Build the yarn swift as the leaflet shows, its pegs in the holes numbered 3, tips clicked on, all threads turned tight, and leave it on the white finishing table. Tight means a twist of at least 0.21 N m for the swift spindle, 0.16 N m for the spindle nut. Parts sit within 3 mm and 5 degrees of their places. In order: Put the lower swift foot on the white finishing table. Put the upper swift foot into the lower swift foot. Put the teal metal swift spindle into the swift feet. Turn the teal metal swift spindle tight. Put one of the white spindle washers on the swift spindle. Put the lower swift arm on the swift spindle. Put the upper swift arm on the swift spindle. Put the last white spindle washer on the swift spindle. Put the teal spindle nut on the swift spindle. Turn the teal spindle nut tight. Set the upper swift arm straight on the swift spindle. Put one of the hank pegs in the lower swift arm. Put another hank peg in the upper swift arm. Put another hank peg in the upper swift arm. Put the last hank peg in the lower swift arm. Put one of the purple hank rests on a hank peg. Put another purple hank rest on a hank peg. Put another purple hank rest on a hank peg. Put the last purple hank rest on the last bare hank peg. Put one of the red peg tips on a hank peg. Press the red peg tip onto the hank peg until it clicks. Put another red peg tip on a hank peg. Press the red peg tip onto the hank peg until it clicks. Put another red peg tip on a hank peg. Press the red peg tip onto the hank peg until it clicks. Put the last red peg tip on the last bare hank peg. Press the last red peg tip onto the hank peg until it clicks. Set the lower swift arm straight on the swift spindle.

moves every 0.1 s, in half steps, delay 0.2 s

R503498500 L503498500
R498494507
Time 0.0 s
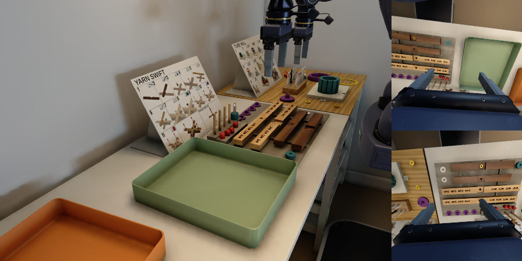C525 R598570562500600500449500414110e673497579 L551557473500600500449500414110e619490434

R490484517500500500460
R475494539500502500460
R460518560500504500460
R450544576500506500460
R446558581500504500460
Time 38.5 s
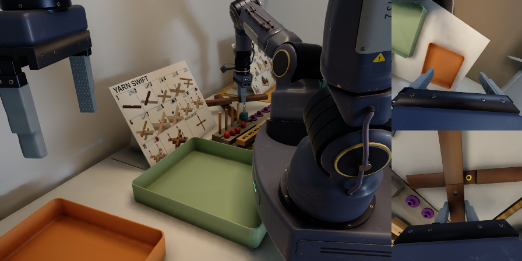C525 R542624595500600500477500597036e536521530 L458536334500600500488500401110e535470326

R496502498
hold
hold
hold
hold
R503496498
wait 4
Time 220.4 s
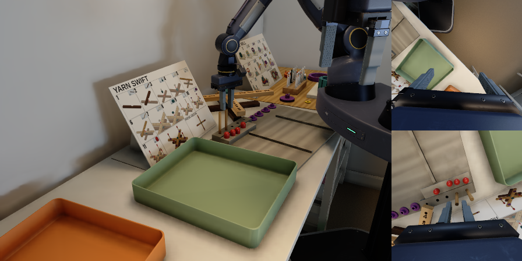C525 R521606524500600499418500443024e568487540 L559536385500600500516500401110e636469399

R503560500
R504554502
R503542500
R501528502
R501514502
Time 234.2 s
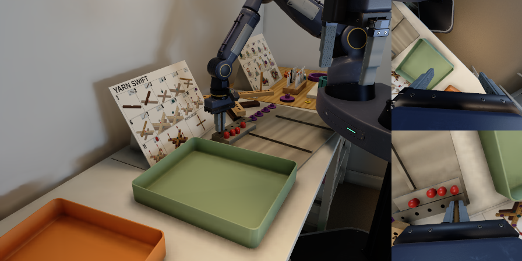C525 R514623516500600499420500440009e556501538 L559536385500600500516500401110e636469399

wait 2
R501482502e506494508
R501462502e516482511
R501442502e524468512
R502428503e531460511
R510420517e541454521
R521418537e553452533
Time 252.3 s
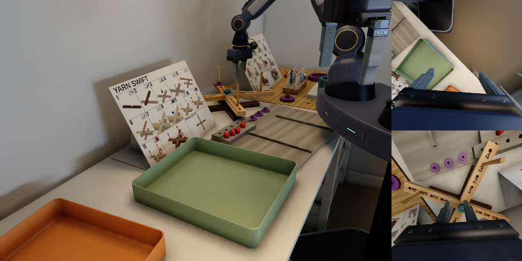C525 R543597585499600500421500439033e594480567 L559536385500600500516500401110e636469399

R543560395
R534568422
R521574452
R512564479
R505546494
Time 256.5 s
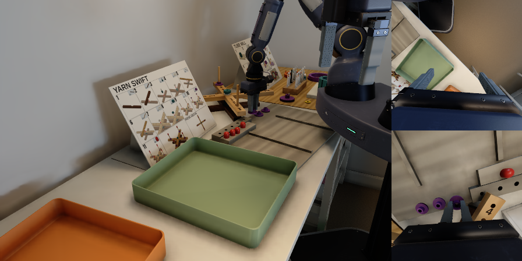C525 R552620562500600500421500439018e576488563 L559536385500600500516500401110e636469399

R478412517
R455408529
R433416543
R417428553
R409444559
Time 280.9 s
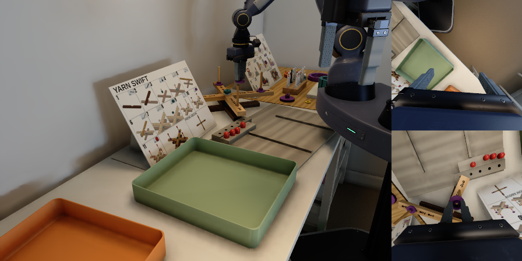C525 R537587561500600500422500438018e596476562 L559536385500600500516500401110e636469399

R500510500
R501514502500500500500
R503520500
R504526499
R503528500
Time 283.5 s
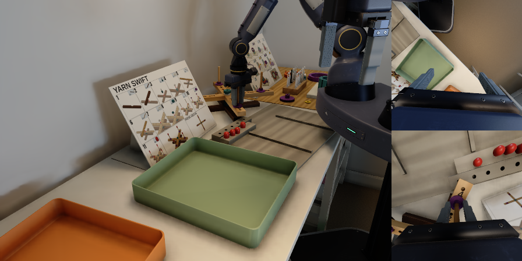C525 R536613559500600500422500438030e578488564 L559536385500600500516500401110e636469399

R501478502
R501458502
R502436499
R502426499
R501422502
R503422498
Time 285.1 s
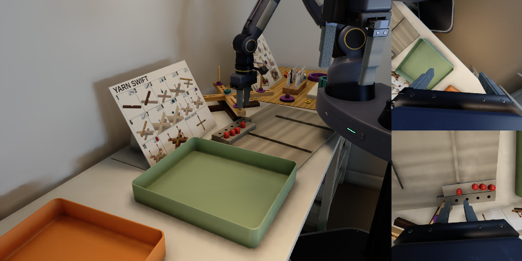C525 R538610532500600500433500426033e574485553 L559536385500600500516500401110e636469399

R502522496
hold
hold
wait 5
R500512503
R500526503500498500500
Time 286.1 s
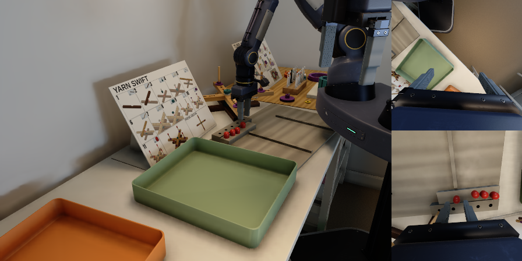C525 R538616530500600500433500425033e570489551 L559536385500600500516500401110e636469399

R500534503
R501532502
R501528502
R503522500
hold
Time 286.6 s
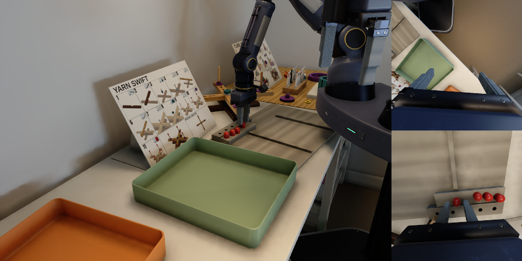C525 R538623531500600500434500425033e565493550 L559536385500600500516500401110e636469399

hold
R501498502
R501500502500500500468
hold
hold
hold
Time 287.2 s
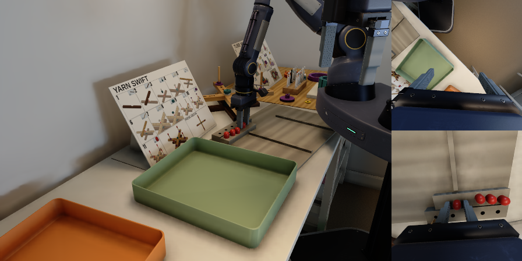C525 R538626531500600500434500425033e563495549 L559536385500600500516500401110e636469399

hold
hold
hold
hold
hold
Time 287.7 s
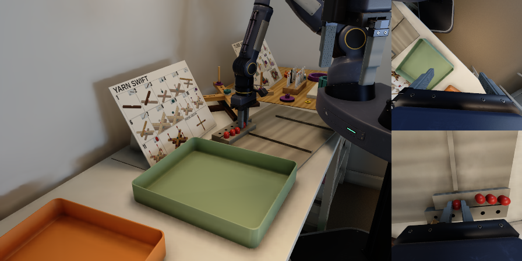C525 R538626531500600500434500425020e563495549 L559536385500600500516500401110e636469399

hold
R502480499
R503456500
R501430504
R501414512
R498400527
R493394543500502500500
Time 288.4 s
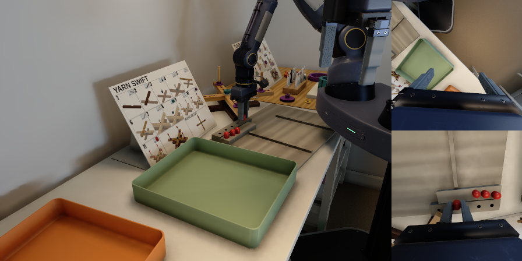C525 R538613532500600500434500425020e573487552 L559536385500600500516500401110e636469399

R487400562
R485410579
R484428592502502499500
R482438602
R480448613500504500500
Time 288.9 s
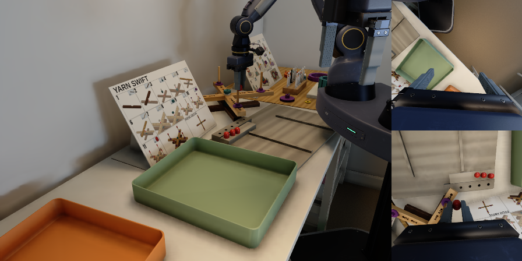C525 R535590547500600500433499425020e589478559 L559536385500600500516500401110e636469399

R480458616
R479470618500502500500
R479476618502502499500
R479484618502504499500e484526532
R478488620501504502500
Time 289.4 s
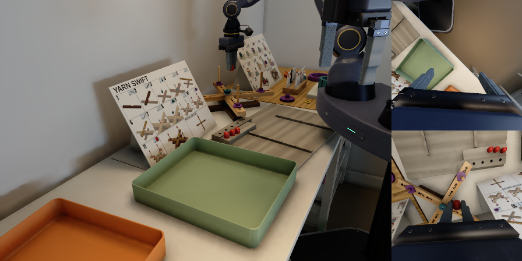C525 R530579576500600499432500427020e595478565 L559536385500600500516500401110e636469399

R479496621
R479500621501502502500
R479506618
R479510618500504500500
R481516614
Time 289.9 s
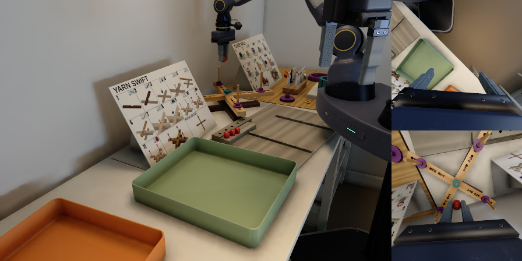C525 R523577612500600500430500429020e587490576 L559536385500600500516500401110e636469399

R480524613501502502500
R481530594503502500500
R485532576503502500500
R491532552
R496528531
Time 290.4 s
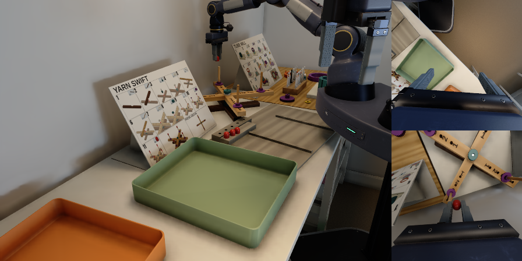C525 R519583637501600499428500430020e578508586 L559536385500600500516500401110e636469399

R500516513
hold
hold
hold
R502498499
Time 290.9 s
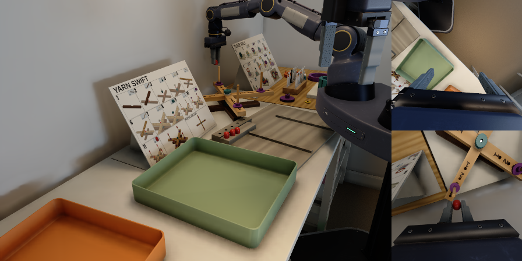C525 R518589643500600500428500431020e574520589 L559536385500600500516500401110e636469399

hold
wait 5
R502496496
hold
hold
hold
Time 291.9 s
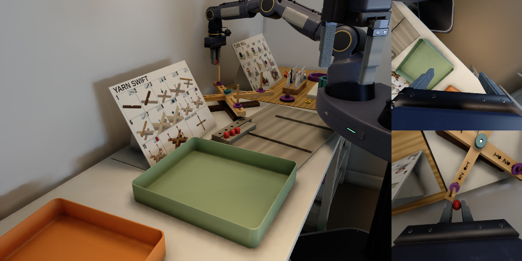C525 R517588642500600500428500431020e574520589 L559536385500600500516500401110e636469399

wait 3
R512498496
R520498493501502502500
R524496492
R523496490
R515498494
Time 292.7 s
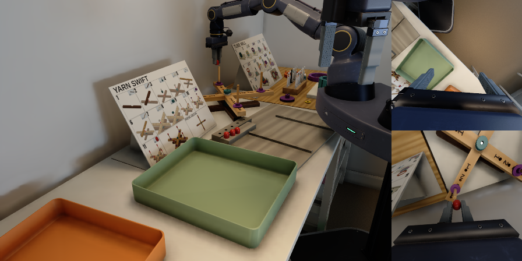C525 R520589642500600500427500431020e576516589 L559536385500600500516500401110e636469399

R508502497
R503520498
R502536499
R502538499
R502526499
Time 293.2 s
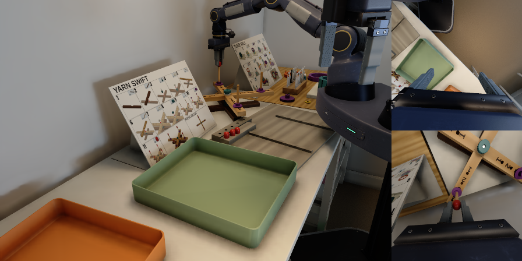C525 R522591641500600500427500431020e578513589 L559536385500600500516500401110e636469399

R503506498
R503494498
R503486498
R503482498
hold
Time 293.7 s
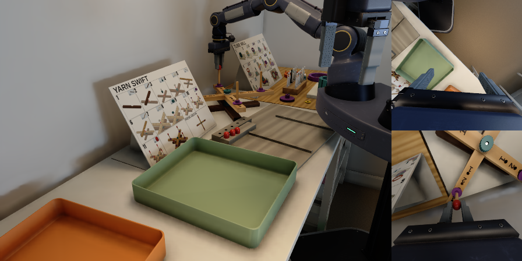C525 R522595641500600500427500431020e577515590 L559536385500600500516500401110e636469399

R502494499
hold
hold
hold
hold
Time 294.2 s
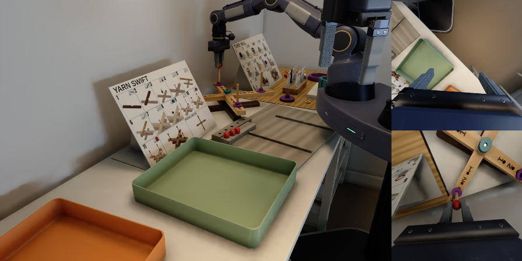C525 R522593641500600500427500431020e578514589 L559536385500600500516500401110e636469399

hold
hold
R503498498500500500510
R503498498500500500508
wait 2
R502506499
R502524499
R502544499
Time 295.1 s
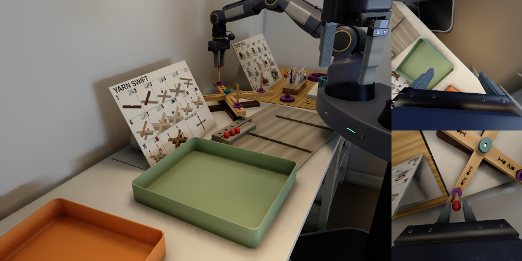C525 R522593641500600500427500431028e578514589 L559536385500600500516500401110e636469399

R503558500
R503556500
R503548498
R503532498
R502524499
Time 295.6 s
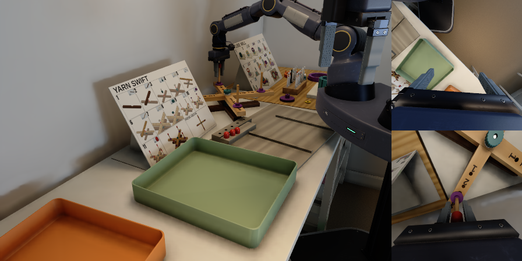C525 R522606641500600500427500431028e576519591 L559536385500600500516500401110e636469399

R502518499
R502520499
R502520499
R502520499
R503520498 L502500499
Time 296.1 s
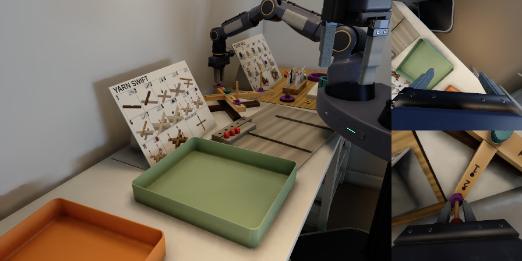C525 R522612641500600500427500431028e575523592 L559536385500600500516500401110e636469399

R505518496
hold
hold
hold
hold
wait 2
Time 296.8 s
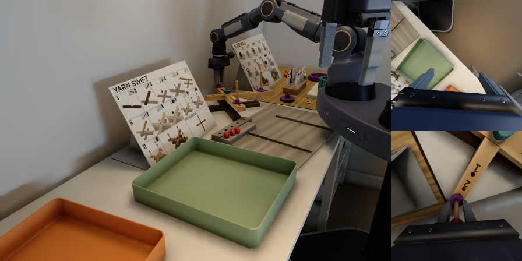C525 R521614641499600501427500431028e575524592 L559536385500600500516500401110e635469399

R503498498
R503486498
R503476498
R503464498
R502444499
R502428499
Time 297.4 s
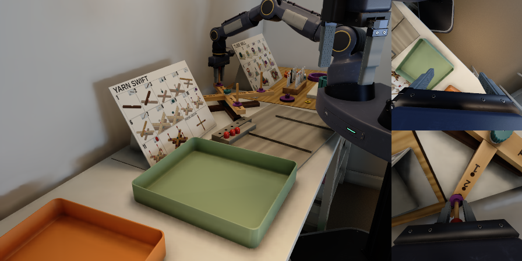C525 R522611641500600500427500431028e575523591 L559536385500600500516500401110e636469399

R502418499
R503416498e516466495
R504414495e516468495
R505416486498496501500e515462486
R506430448498486501500e521434472
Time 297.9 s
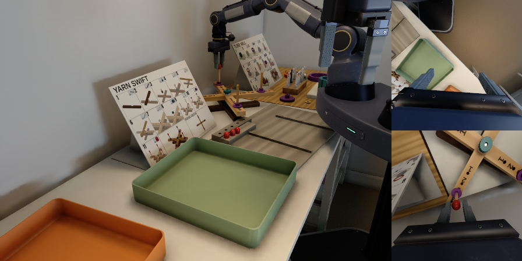C525 R522589641500600500427500431028e579512589 L559536385500600500516500401110e636469399

R510446407500476500504e533410457
R514466379500468500500
R513482372500466500500
R513492368500466500500
R513498368499466498500
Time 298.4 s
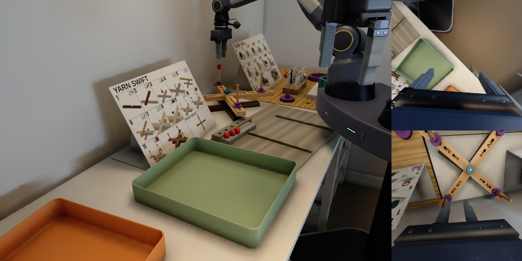C525 R524577618499600500444500417032e587492579 L559536385500600500516500401110e636469399

R514504369499466498500
R513508372499466498500
R515514371500466500500
R514518369500464500500
R513520375499466498500
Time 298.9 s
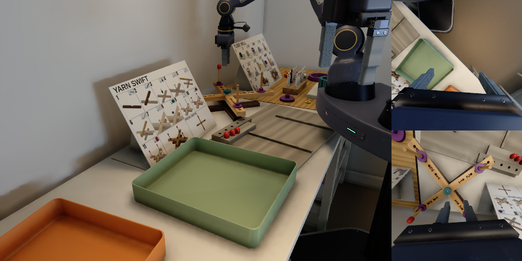C525 R526579586500600500470500405032e592482571 L559536385500600500516500401110e636469399

R513524375499468498500e489498486
R513532375498468501500
R513538375498466501500
R512544380499468498500
R512552380499468498500
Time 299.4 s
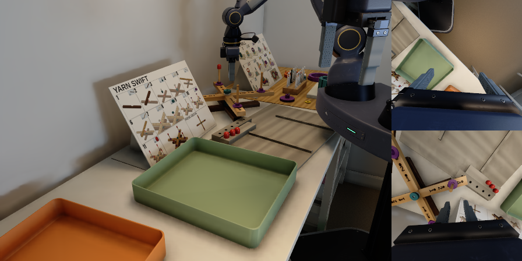C525 R529586553500600500500500400032e591480565 L559536385500600500516500401110e636469399

R511564389500470500500
R511572399498474501500
R509576423498480501500
R507576447500486500500
R505564471500492500500
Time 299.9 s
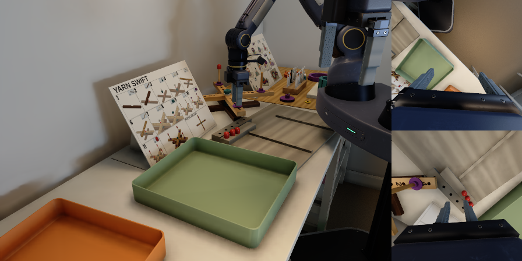C525 R531605522500600500528500404032e573488554 L559536385500600500516500401110e636469399

R504548485498496501500
R502524496
hold
hold
hold
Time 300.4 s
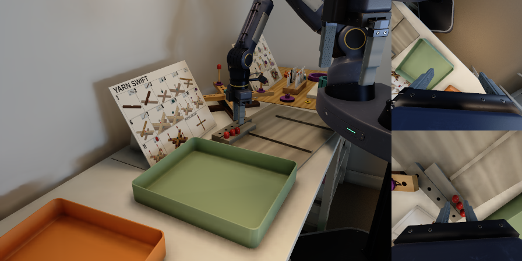C525 R532615518500600500532500405032e565493550 L559536385500600500516500401110e636469399

hold
hold
R500500503
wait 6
R501512502500498500500
R500526503e482520499
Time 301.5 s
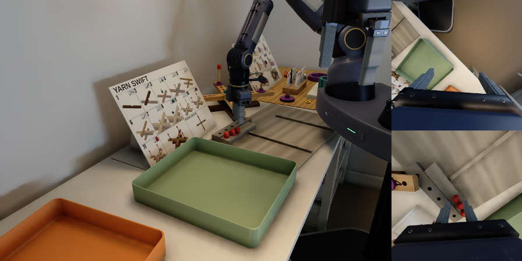C525 R531615518500600500531500405032e565493550 L559536385500600500516500401110e636469399

R501536504e478526497
R501538502501500502500e477526493
R501532502e480522490
R500522500
R503512500
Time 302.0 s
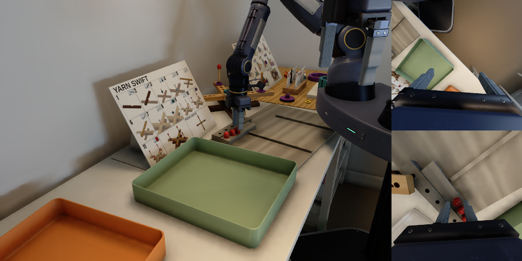C525 R531622519500600500532500405032e561498550 L559536385500600500516500401110e636469399

hold
hold
R500498500500500500468
hold
hold
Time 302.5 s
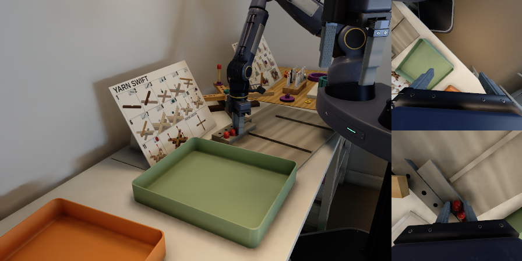C525 R531626519500600500532500405032e559500548 L559536385500600500516500401110e636469399

hold
hold
hold
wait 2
R501480504
R498458511
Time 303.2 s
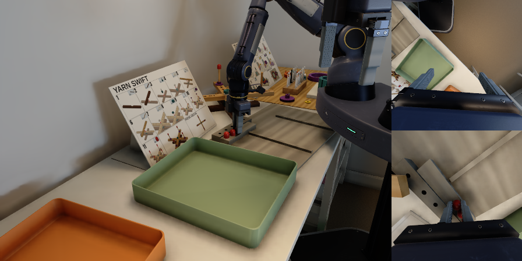C525 R531626519500600500532500405020e559500548 L559536385500600500516500401110e636469399

R488436534500504500500
R476426558500506500500
R466424581500508500500
R463430591499510498500
R459432599499510498500
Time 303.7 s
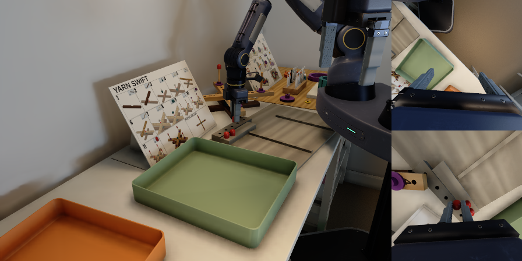C525 R527612527499600500530501404020e569492558 L559536385500600500516500401110e636469399

R460440600500510500500
R458444604501510502500
R457448603500510500500
R456450604500510500500
R455456607500512500500
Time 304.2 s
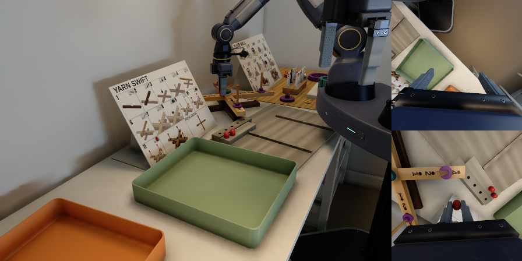C525 R518597551500600500521500402020e577489566 L559536385500600500516500401110e636469399

R455460609501512502500e492530529
R458468607501510502500
R462482596502510499500
R467494583502508499500
R478510557501506502500
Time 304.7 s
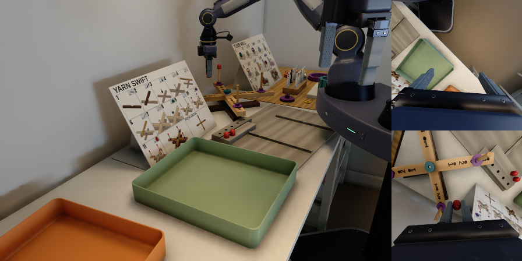C525 R506586579500600499512499401020e577495573 L559536385500600500516500401110e636469399

R487520535501504502500
R495516516
hold
hold
hold
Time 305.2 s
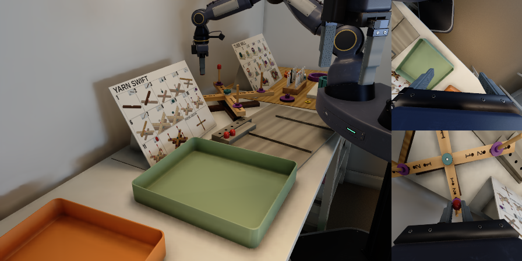C525 R500588594500600500507500400020e572504577 L559536385500600500516500401110e636469399

hold
hold
R502498496
hold
hold
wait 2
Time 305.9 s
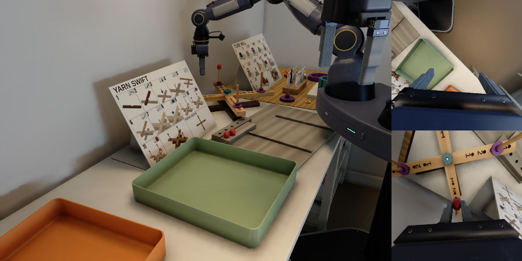C525 R500588593500600500507500400020e572503576 L559536385500600500516500401110e636469399

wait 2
R489498498
R473498498
R463500498
R462500499500500503500
R464498499
R469498499
